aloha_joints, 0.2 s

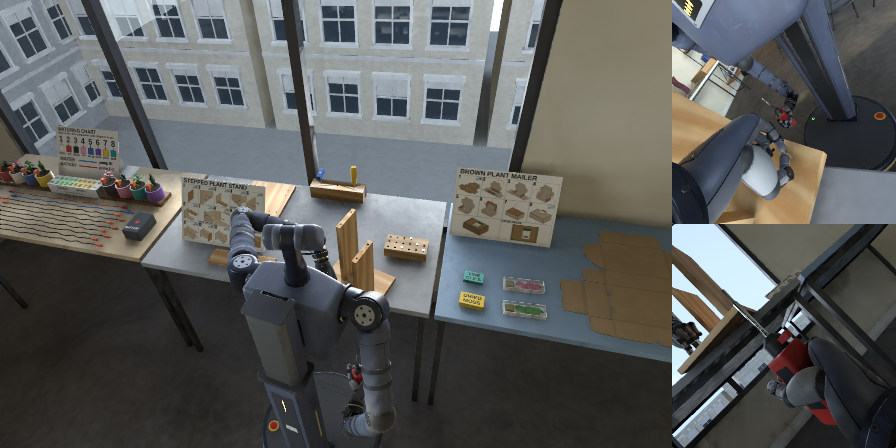R joints -38 19 -43 66 30 87 55, 129 -121 625, 69 72 7, 68 -68 28, 0, tips 24 33 125, 21 47 113, 6 33 95, -8 32 95, -26 44 104. L joints 84 38 -101 123 -66 61 111, 281 55 826, -3 -3 -100, 79 62 -4, 0, tips 18 -37 106, 19 -55 108, 7 -45 63, -10 -43 56, -22 -41 51. Torso joints 609. Base. Camera -691 -540 2225, 66 34 -67, 40 -91 -8
[1.461, 0.671, -1.771, 2.145, -1.151, 1.061, 1.939, 0.00, 0.018, -0.037, 0.106, 0.019, -0.055, 0.108, 0.007, -0.045, 0.063, -0.010, -0.043, 0.056, -0.022, -0.041, 0.051, -0.656, 0.337, -0.751, 1.150, 0.524, 1.526, 0.954, 0.00, 0.024, 0.033, 0.125, 0.021, 0.047, 0.113, 0.006, 0.033, 0.095, -0.008, 0.032, 0.095, -0.026, 0.044, 0.104, 0.609, 0.000, 0.000, 0.000]

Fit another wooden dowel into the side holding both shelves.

[1.441, 0.661, -1.788, 2.132, -1.174, 1.047, 1.933, 0.01, 0.023, -0.066, 0.082, 0.026, -0.026, 0.082, 0.007, -0.045, 0.063, -0.010, -0.043, 0.056, -0.021, -0.042, 0.052, -0.661, 0.341, -0.749, 1.162, 0.526, 1.518, 0.949, 0.00, 0.020, 0.054, 0.119, 0.019, 0.033, 0.104, 0.006, 0.026, 0.078, -0.006, 0.025, 0.085, -0.017, 0.036, 0.098, 0.608, 0.000, 0.000, 0.000]
